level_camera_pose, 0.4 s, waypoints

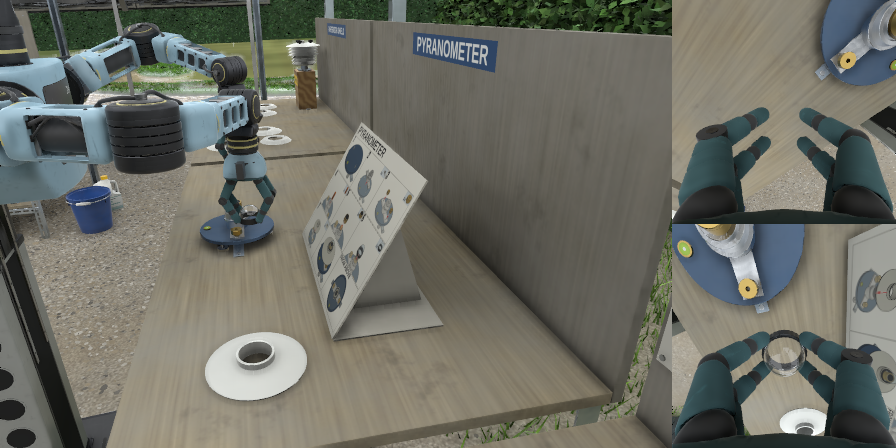R -193 384 931, -1 100 -1, 100 1 -1, 29, tips 19 -22 130, 19 23 131, -19 23 130, -19 -22 131. L -269 350 1247, 0 100 0, -55 0 -84, 30, tips 19 24 131, 19 -23 131, -19 -23 131, -19 23 131. Base. Camera 498, -1 41 91, 100 3 0
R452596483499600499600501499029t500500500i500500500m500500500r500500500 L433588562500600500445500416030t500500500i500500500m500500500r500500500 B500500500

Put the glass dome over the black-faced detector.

R444586499499600499574501567014t499524490i500462480m500463480r500537481 L433588562500600500445500416031t500499500
